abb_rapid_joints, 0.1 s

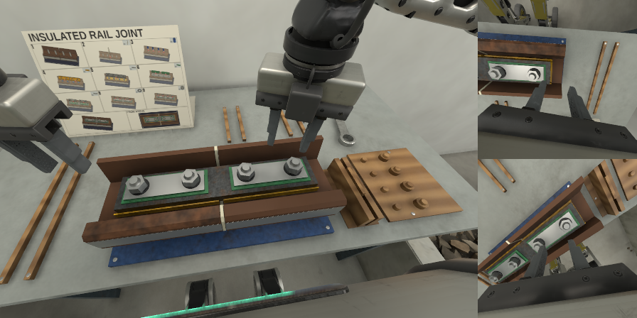R joints 99 41 -77 128 -73 101 114, 307 -119 231, 1 0 -100, -41 -91 0, 42. L joints 110 64 -89 132 -70 99 -120, 306 224 232, 0 0 -100, 16 99 0, 42. Torso joints 385. Base. Head -8 53. Camera 113 -10 450, 60 -8 -79, -14 -99 0
T_ROB_R: MoveAbsJ [99.1,40.5,-76.9,127.8,-72.9,100.6,114.1], vmax, fine, tool0;
T_ROB_R: g_MoveTo 42.1;
T_ROB_L: MoveAbsJ [110.4,64.1,-88.6,131.6,-70.0,99.0,-120.2], vmax, fine, tool0;
T_ROB_L: g_MoveTo 42.1;
Set_torso [384.8];
Set_base [0.0,0.0,0.0];
Set_head [-8.0,52.6];

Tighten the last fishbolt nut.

T_ROB_R: MoveAbsJ [99.8,46.9,-74.5,129.4,-70.4,102.8,101.6], vmax, fine, tool0;
T_ROB_L: MoveAbsJ [111.8,69.9,-87.7,130.7,-69.0,102.4,-117.7], vmax, fine, tool0;
